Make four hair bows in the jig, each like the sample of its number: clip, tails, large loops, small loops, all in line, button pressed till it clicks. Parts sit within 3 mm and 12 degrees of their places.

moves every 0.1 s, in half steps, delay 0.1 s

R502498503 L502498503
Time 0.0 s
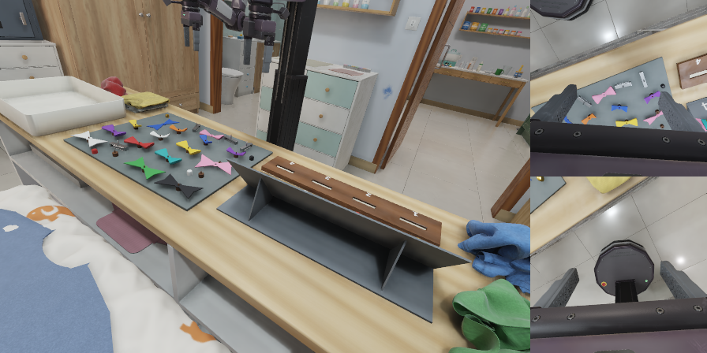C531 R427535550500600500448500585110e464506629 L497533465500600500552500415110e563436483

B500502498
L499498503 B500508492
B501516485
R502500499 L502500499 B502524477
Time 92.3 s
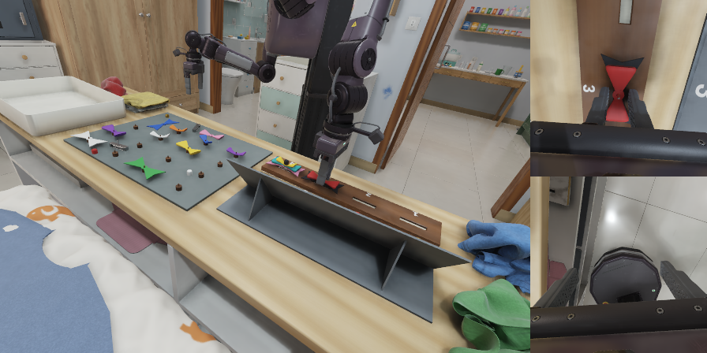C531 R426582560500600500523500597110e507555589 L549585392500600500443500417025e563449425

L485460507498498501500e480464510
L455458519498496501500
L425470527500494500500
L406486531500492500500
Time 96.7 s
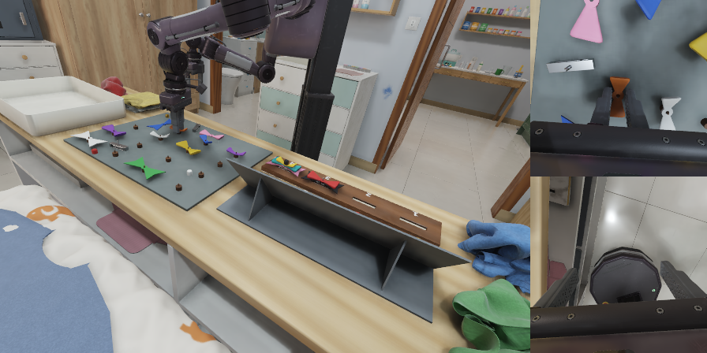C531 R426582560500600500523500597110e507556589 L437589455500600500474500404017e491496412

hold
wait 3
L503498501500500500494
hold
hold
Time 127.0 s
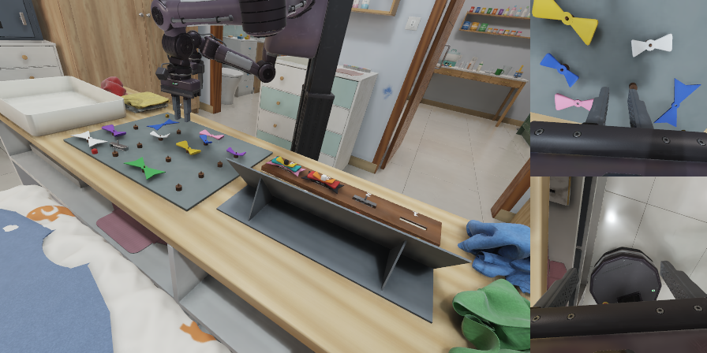C531 R426582560500600500523500597110e507555589 L440577452500600500407500537025e499495408

L425498572498520501500e404492547
L430498566498512501500e412488551
L441496556e429482548
L459498540501500502500e452482536
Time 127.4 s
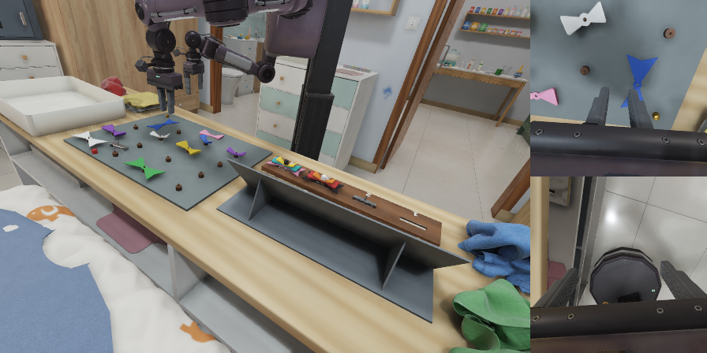C531 R426582560500600500523500597110e507556590 L425577465501600499412501548025e478493418

L477498524e470490524
L490498511e486494511
hold
hold
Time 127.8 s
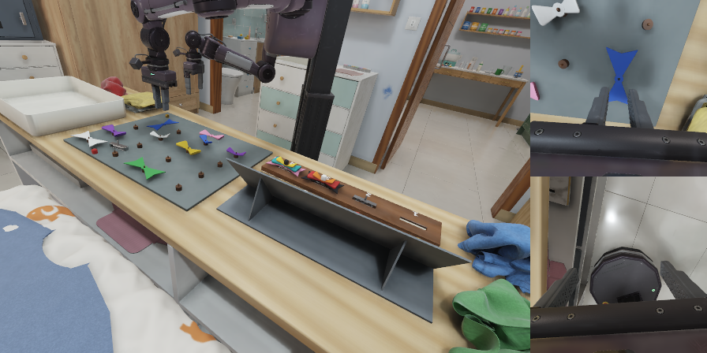C531 R426582560500600500523500597110e507556590 L419577471500600500412500548025e471490424

hold
L501510502
L501524502e493502507
L503540501e491498508
L500548500500502500500
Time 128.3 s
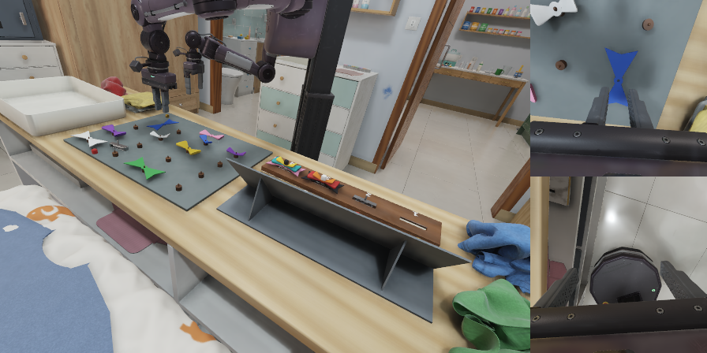C531 R426582560500600500523500597110e507556590 L419580471500600500412500547025e471490424

L502544499
L503536501
L502524503
L501514502
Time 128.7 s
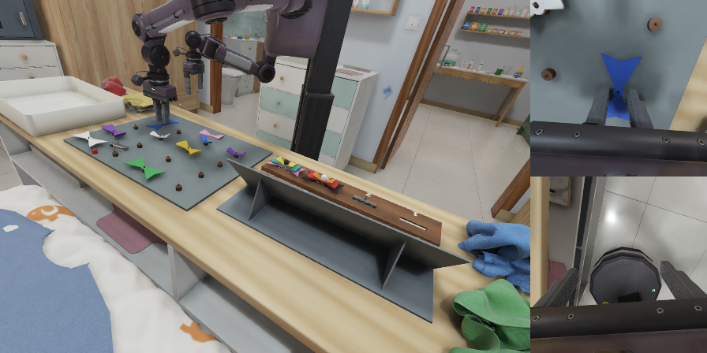C531 R426582560500600500523500597110e507556589 L418589470500600500412500548025e470493426

L501504502
hold
hold
L503500501500500500491
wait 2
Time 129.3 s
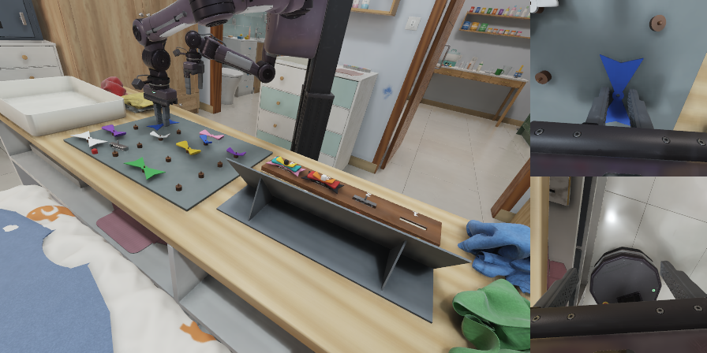C531 R426582560500600500523500597110e507556589 L418591470500600500412500548025e470494426

hold
hold
L503500501500500500493
hold
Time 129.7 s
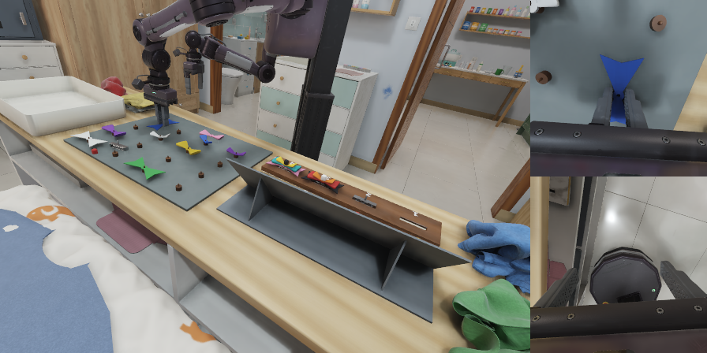C531 R426582560500600500523500597110e507556589 L418591470500600500412500548015e470494426

hold
hold
L501500502500500500494
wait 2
L502486503
L501468502
L504438500
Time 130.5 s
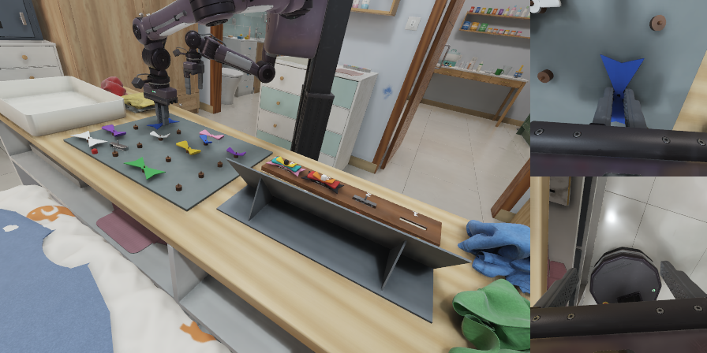C531 R426582560500600500523500597110e507556589 L419589470500600500412500548014e470493426

L513420491498496501500e511460484
L542440469500486500500e535468466
L569474442499476498500e565488449
L584496427500472500500e586492441
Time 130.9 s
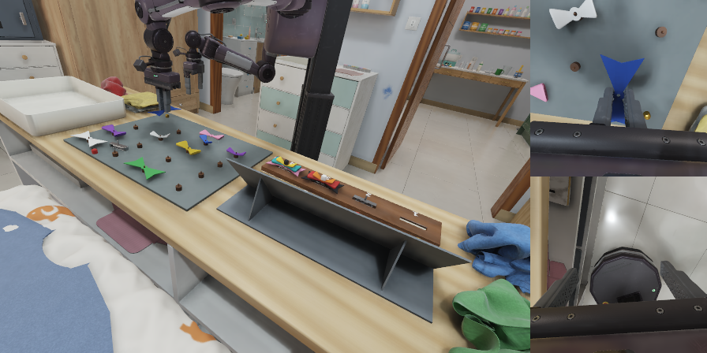C531 R426582560500600500523500597110e507555590 L422577467500600500410500544014e475487420

Re493504497 L585500425500472500500
L583498429502474499500
L584496430500474500500
L585500429499472498500
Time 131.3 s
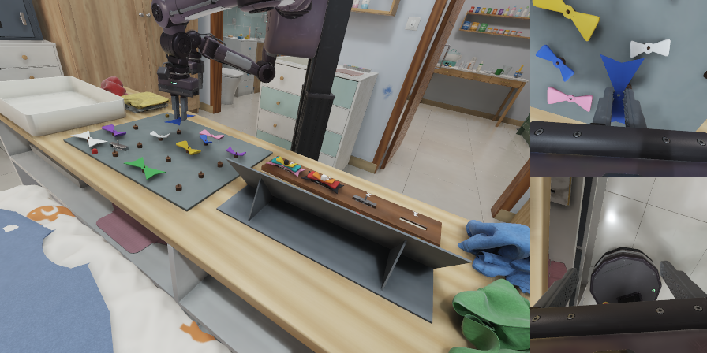C531 R426582560500600500523500597110e507555589 L443576449499600500402499522014e496484408

L583498429499472498500
L583500429500472500500
L583500426500472500500
L583498426499472498500
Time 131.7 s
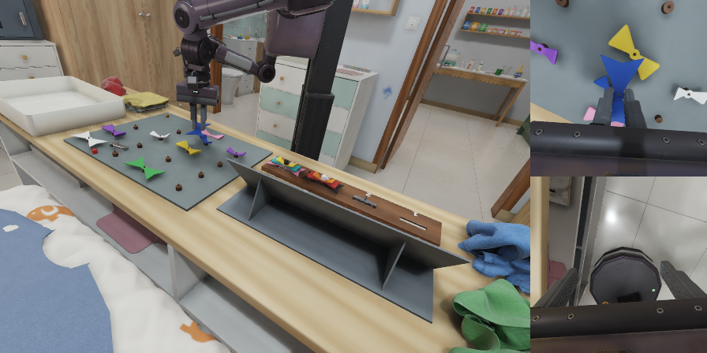C531 R426582560500600500523500597110e507556589 L461577433500600500400500500014e520483404

L584498430499472498500
L586498434500472500500
L591498438500472500500
L597498443498472501500e594486540
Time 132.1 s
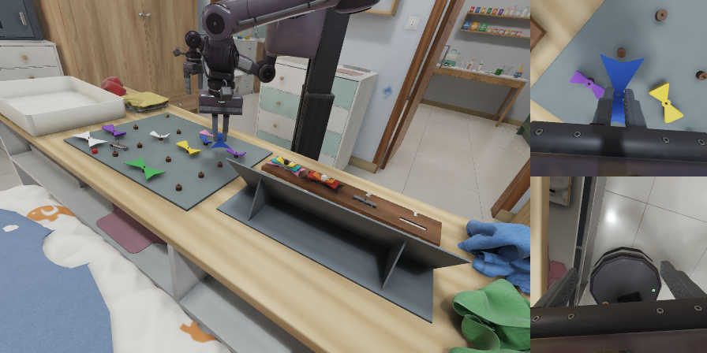C531 R426582560500600500523500597110e507556589 L479577417500600500402500479014e544479407

L599498451498474501500e591488546
L601498457500474500500e584484551
L603498461500472500500e568478551
L605500459499472498500e569480556
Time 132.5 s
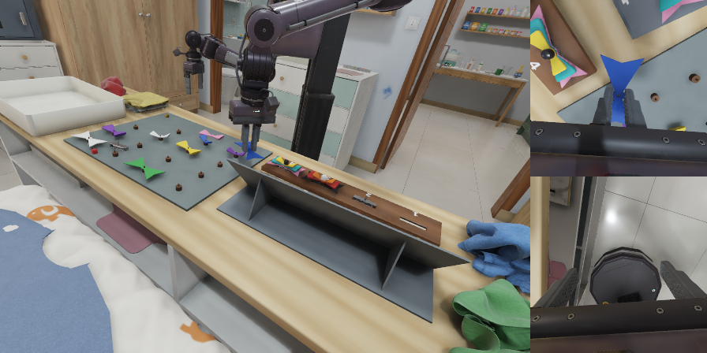C531 R426582560500600500523500597110e507556589 L501577406500600500409500459014e564475417

L605498459500472500500e556484554
L603498461500472500500e547486551
L603498461500472500500e532472543
L603500461500472500500e511450529
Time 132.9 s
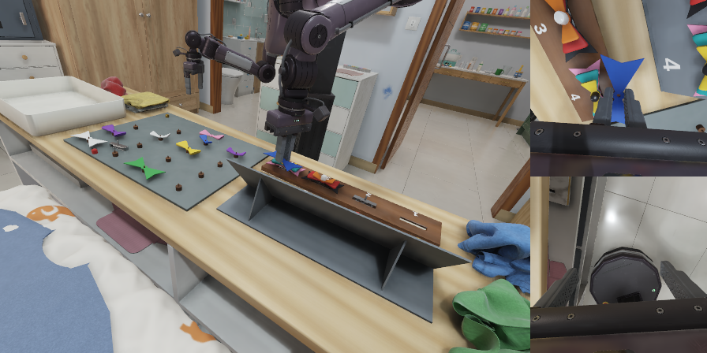C531 R426582560500600500523500597110e507556589 L521576398500600500418500443014e577471430

L602498459499472498500e494432516
L602498456497472499500e484436508
L602498456498474501500e479448501
L602502456500476500500e472460489
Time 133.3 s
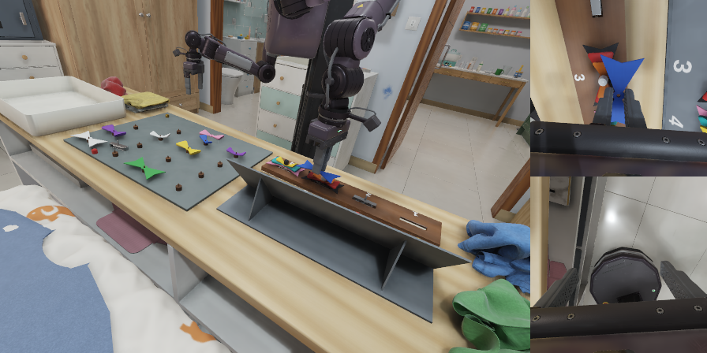C531 R426582560500600500523500597110e507556589 L546577388500600500434500425014e577458434

L599508458500478500500e466472477
L590512462e466486472
L577512468e478502476
L554508477e490510485
